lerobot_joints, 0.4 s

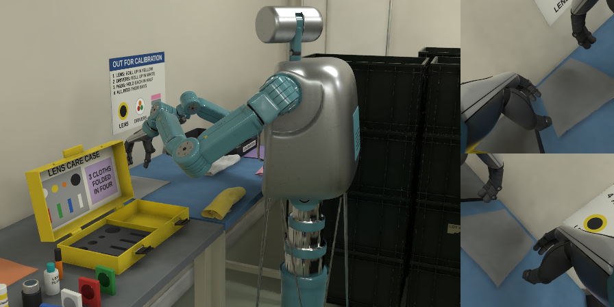R joints 52 10 -45 93 12 -87 43, 579 -61 944, 7 0 -100, 100 5 7, 49, tips 15 15 125, 21 78 125, 4 79 126. L joints 54 23 -49 97 23 -82 43, 583 117 944, 7 -1 -100, -99 9 -7, 49, tips 15 -15 125, 21 -79 126, 4 -79 125. Torso joints 325. Base. Camera -279 1729 1462, 30 -92 -26, -95 -31 1
{"right_j1.pos": 51.8, "right_j2.pos": 10.3, "right_j3.pos": -45.4, "right_j4.pos": 92.7, "right_j5.pos": 11.6, "right_j6.pos": -87.2, "right_j7.pos": 42.8, "right_grip.pos": 51, "right_thumb_x.pos": 15.2, "right_thumb_y.pos": 15.0, "right_thumb_z.pos": 124.5, "right_index_x.pos": 21.3, "right_index_y.pos": 78.4, "right_index_z.pos": 125.5, "right_middle_x.pos": 4.0, "right_middle_y.pos": 78.9, "right_middle_z.pos": 125.5, "left_j1.pos": 54.4, "left_j2.pos": 22.9, "left_j3.pos": -48.7, "left_j4.pos": 96.6, "left_j5.pos": 22.9, "left_j6.pos": -81.8, "left_j7.pos": 43.1, "left_grip.pos": 51, "left_thumb_x.pos": 15.2, "left_thumb_y.pos": -15.1, "left_thumb_z.pos": 124.5, "left_index_x.pos": 21.2, "left_index_y.pos": -78.5, "left_index_z.pos": 125.6, "left_middle_x.pos": 3.9, "left_middle_y.pos": -78.9, "left_middle_z.pos": 125.4, "t1.pos": 325.2, "forward.pos": 0.0, "left.pos": 0.0, "turn_left.pos": 0.0}

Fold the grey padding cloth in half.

{"right_j1.pos": 53.5, "right_j2.pos": 6.2, "right_j3.pos": -45.7, "right_j4.pos": 77.8, "right_j5.pos": 10.4, "right_j6.pos": -78.7, "right_j7.pos": 42.4, "right_grip.pos": 51, "right_thumb_x.pos": 15.3, "right_thumb_y.pos": 15.0, "right_thumb_z.pos": 124.6, "right_index_x.pos": 21.4, "right_index_y.pos": 78.2, "right_index_z.pos": 125.5, "right_middle_x.pos": 4.0, "right_middle_y.pos": 78.7, "right_middle_z.pos": 125.6, "left_j1.pos": 55.9, "left_j2.pos": 19.5, "left_j3.pos": -49.4, "left_j4.pos": 81.3, "left_j5.pos": 24.7, "left_j6.pos": -71.2, "left_j7.pos": 36.4, "left_grip.pos": 51, "left_thumb_x.pos": 15.4, "left_thumb_y.pos": -14.1, "left_thumb_z.pos": 124.5, "left_index_x.pos": 21.2, "left_index_y.pos": -78.5, "left_index_z.pos": 125.7, "left_middle_x.pos": 3.9, "left_middle_y.pos": -78.3, "left_middle_z.pos": 125.4, "t1.pos": 325.2, "forward.pos": -0.1, "left.pos": -0.1, "turn_left.pos": 0.0}
